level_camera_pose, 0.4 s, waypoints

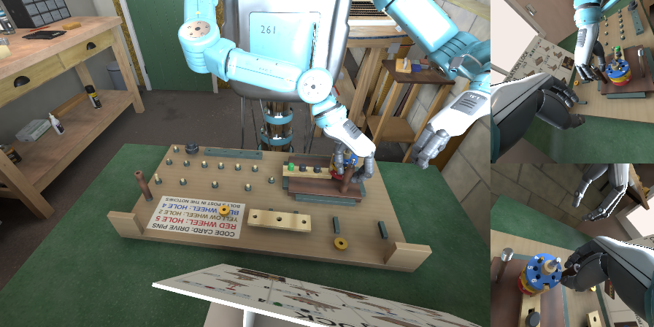R 232 407 417, 4 100 -2, 73 -5 -68, 18, tips 15 30 125, 24 61 126, 7 64 125. L 364 334 385, 0 100 0, 85 0 53, 28, tips 15 -25 125, 24 -68 126, 6 -68 125. Base. Camera 1306, -2 66 75, 100 3 0
R558602354504600498573495432018t500500500i500500500m500500500 L591584346500600500585500553028t500500500i500500500m500500500 B500500500

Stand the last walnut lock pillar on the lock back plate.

R558602354504600498573495432029t500495500i500507500m500505500 L591584346500600500585500553027
